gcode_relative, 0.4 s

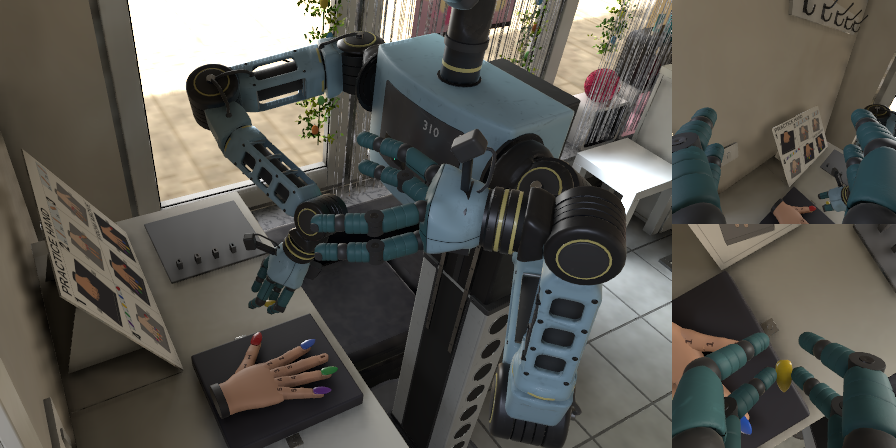R 362 -69 999, 36 -24 -90, -56 -83 0, 24, tips 19 -20 131, 19 20 131, -19 14 132, -19 -14 132. L 411 231 1451, 61 -79 -10, -78 -62 11, 112, tips 19 66 131, 19 -66 131, -19 -66 131, -19 66 131. Base. Camera 695 618 1804, -44 -63 -63, -85 53 6

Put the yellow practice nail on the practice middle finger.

T1 G91 G1 X-29.4 Y89.4 Z-2.6 A0.2 B0.2 C20.7 S24.1
T2 G91 G1 X-0.1 Y0.8 Z-0.1
